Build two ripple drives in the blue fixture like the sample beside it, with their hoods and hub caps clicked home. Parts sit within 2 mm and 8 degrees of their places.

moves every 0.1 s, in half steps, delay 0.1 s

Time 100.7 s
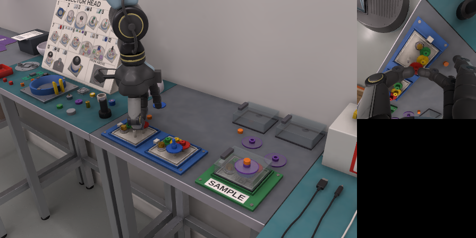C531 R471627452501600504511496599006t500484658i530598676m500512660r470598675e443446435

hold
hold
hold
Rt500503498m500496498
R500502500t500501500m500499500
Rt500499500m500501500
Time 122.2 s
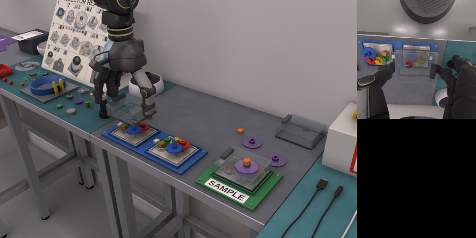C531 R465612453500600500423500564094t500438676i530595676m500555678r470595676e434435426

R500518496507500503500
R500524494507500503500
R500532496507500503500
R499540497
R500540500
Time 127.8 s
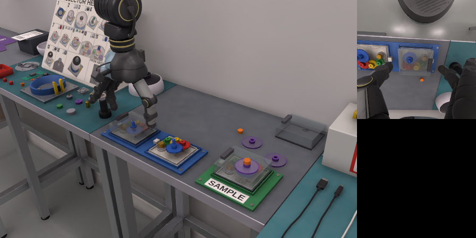C531 R464619453498600502423498564116t500427676i530621660m500567678r470620661e440439427

Rt500503500r500505496
R503498499t500503500i500504497m500496500
R504492500t500506500m500492500r500503497
R519488497t500509500m500489500e499494493
R539490494t500511500m500489500e510500487
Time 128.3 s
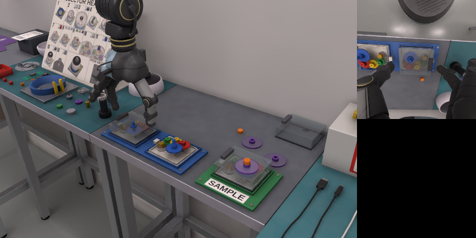C531 R465618453498600502423498564109t500431676i530623659m500563678r470624657e440439427

R563496488t500509500m500489500e525510475
R581500485t500507500m500489498e536516469
R591500482t500506500m500488493e541520467
R595500484502500501500t500507500m500488488e543522468
R595500482t500508500m500489485
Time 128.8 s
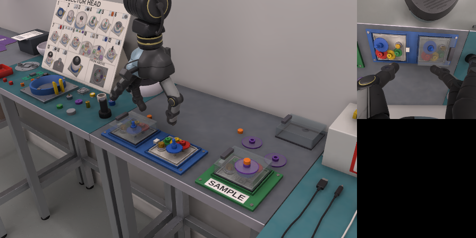C531 R481617450498600501423498564079t500443676i530625657m500545675r470625657e446441421

R595500482t500510495m500490489
R594500481t500511490m500491494
R594502481t500511486m500490499
R595500482t500510486m500489500
R595500484t500510491m500490500
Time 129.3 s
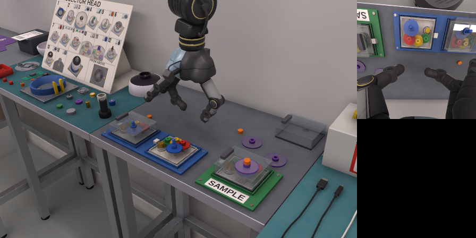C531 R507617445497600502423497564043t500460665i530625657m500527660r470625657e456448413

R595500484502500501500t500508496m500495500
R593502483t500506499m500497500
R594506481t500505500m500498500
R593514483t500505501
R581528485t500507501
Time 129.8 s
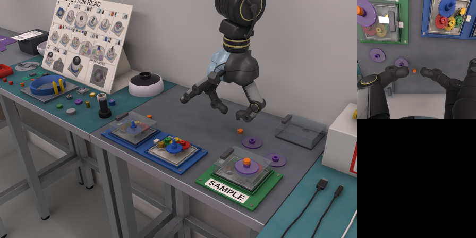C531 R531618441496600503423495564025t500471658i530625657m500519660r470625657e466458407

R563546488t500506500
R539552494t500505500
R518544498t500501499m500498499
R504528500t500503498i500496504m500494497r500496504
Rt500502500i500500499m500501500r500500501
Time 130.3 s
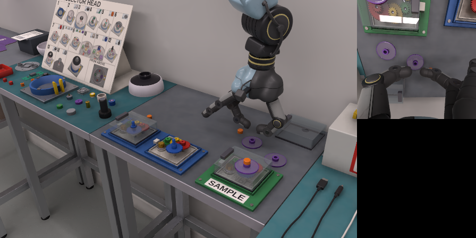C531 R543628439496600503423495564017t500477658i530625657m500517660r470625657e476471405

Ri500501499m500502501
R500500500i500502498
R500500500r500501499
R500502500
R500506500502500501500
R501516498
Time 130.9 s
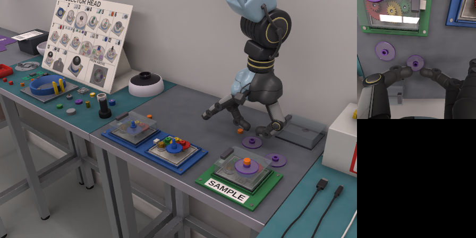C531 R543629439497600503423496564016t500479658i530625657m500518660r470623658e476472406

R501526498502500501500r500502498
R498532499
R498526499
R499518497
R500508500
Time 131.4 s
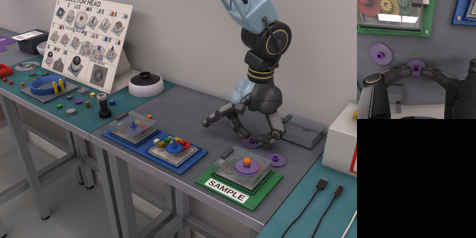C531 R543635438496600504423495564016t500479658i530625657m500518660r470623659e478477405

hold
hold
hold
Rt500504500m500497500r500502498
Rt500505500m500495500
Rt500505500
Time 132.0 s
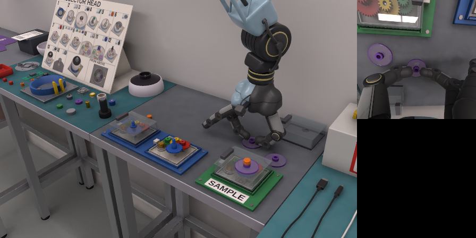C531 R543636438496600504423495564013t500481658i530625657m500517660r470622659e479477405

Rt500504500m500495500
Rt500500499i500499501m500497499r500502498
Rt500501498i500494505m500495497r500499500
Ri500493506r500497502
Rt500504498i500492506m500495497r500497502
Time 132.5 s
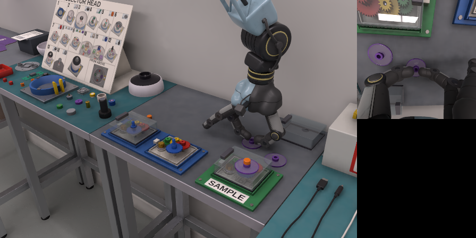C531 R543636438496600504423495564009t500482658i530622659m500514660r470619662e479477405

Ri500492506m500494497r500498501
Rt500505498i500492506m500493497r500499500
Ri500492505r500499500
Ri500492505m500492496r500501500
R498490499i500492505r500501499
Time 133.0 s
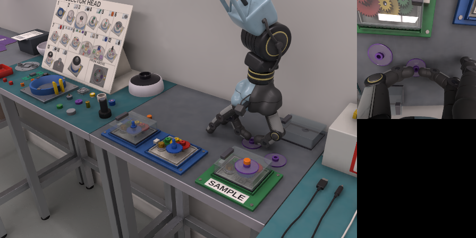C531 R543636438496600504423495564009t500482658i530609668m500514660r470607671e479477405

R498474499i500492505r500501499e488480502
R493450501t500505497i500492505r500498501e478462500
R483430504i500493504r500495503e469446496
R462422504e458430496
R437428507r500495503e451422500
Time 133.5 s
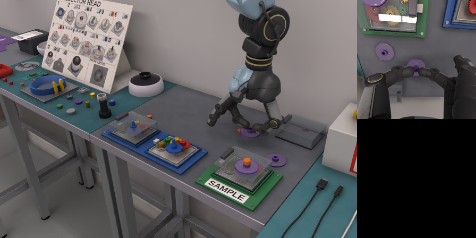C531 R541625439497600504423495564008t500482658i530598675m500514660r470606671e475470405

R409450511e448426505
R391472515e449434510
R381490513e451446515
R378496514e454452518
R377500516e456456519
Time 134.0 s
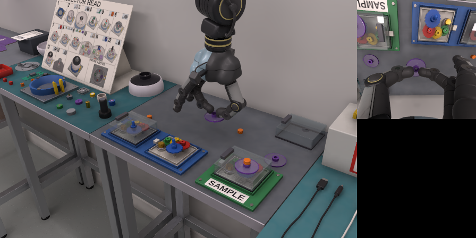C531 R516616442497600504423495564008t500482658i530597676m500514660r470602673e462453406

R377500516e455460521
R377500516501498503500e454464523
R378500514e455466525
R381500513
R388500511
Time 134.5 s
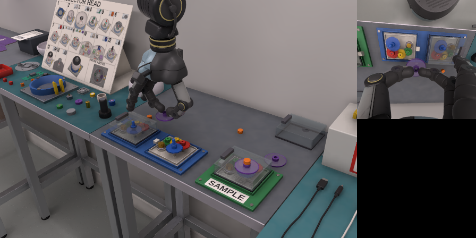C531 R488616445497600505423494563008t500482658i530597676m500514660r470602673e450442413

R408502510
R430504509
R459508505
R480510503
R494508500
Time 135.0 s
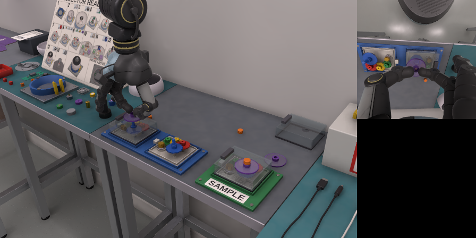C531 R467617448497600505423494563008t500482658i530597676m500514660r470602673e443438419

hold
hold
hold
R499508502498502499500
R499514504
R499516504498502499500
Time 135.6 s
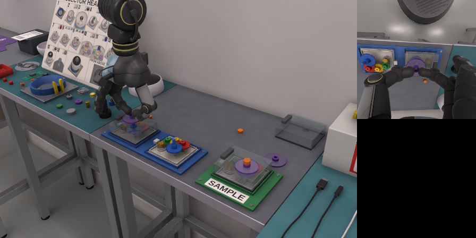C531 R466618448496600504423494564008t500482658i530597676m500514660r470602673e443439420

R500514500
R501512498
R500512500
R500512500
R500510500
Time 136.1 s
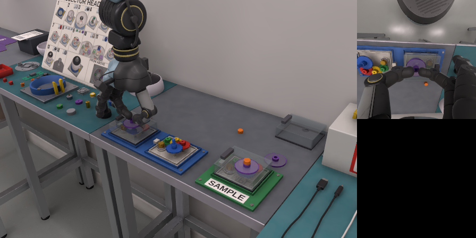C531 R466622448496600504424495565008t500482658i530597676m500514660r470602673e445442423

R500506500
hold
hold
Rt500504498i500499500m500494497r500499500
R499502502t500501499m500498499
Rt500499500i500501500m500501500r500501500
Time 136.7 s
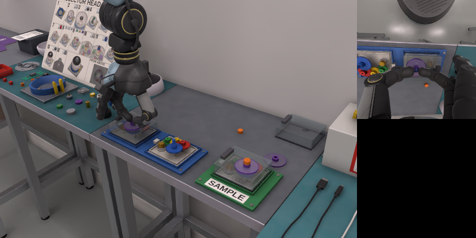C531 R466624448497600504424495564008t500482658i530596676m500514660r470602674e446443423

Ri500501500
Rt500498500m500502500
R501498498t500497500i500510494m500504500r500507495
R500488500t500498500i500515491r500508494
R499478502i500516490r500515489
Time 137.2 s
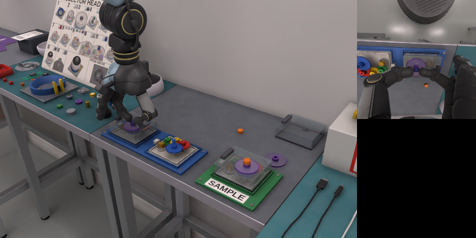C531 R466624448497600504424495564012t500481658i530599675m500516660r470604673e446443424

R502476512i500516489r500513490
R507484526498500499500i500513490r500512490
R516492556i500509492r500508494
R523496582498500499500r500505496
R526502601499500497500
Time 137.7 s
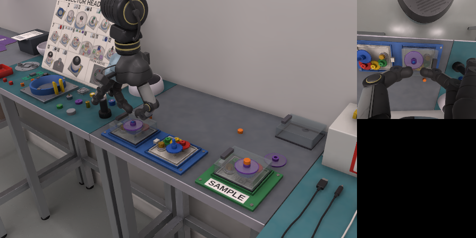C531 R467619454497600503424496564015t500480658i530622660m500518660r470622659e443441425

R529510604497500497500i500502499
R522528584
R515542555e507542557
R508546523e514538540
R501538507e514528525
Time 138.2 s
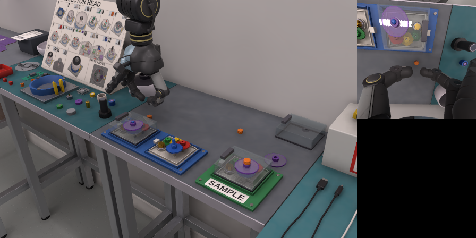C531 R473624475498600501424498565016t500480658i530625657m500518660r470624657e442449441

R500522500e510516508
Re504506501
hold
hold
R501500498
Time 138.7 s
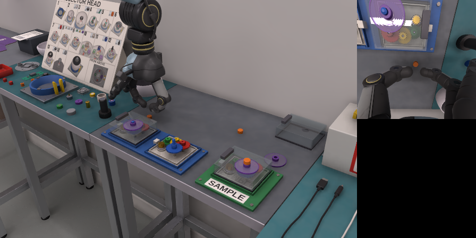C531 R474629476498600501424498564016t500480658i530625657m500518660r470624657e444453444

hold
hold
hold
hold
R501508498
R501516498
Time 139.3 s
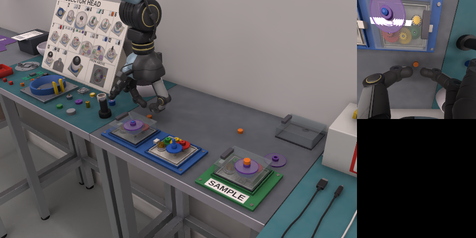C531 R474629476498600501424498564016t500480658i530625657m500518660r470624657e444453444

R500528500
R500532500
R500526500
R500516500
R500508500
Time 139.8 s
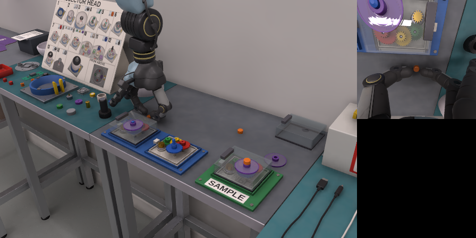C531 R474635476498600501424498564016t500480658i530625657m500518660r470624657e447458446

hold
hold
hold
Rt500504500m500496500
Rt500505500m500495500
Rt500505500m500495500
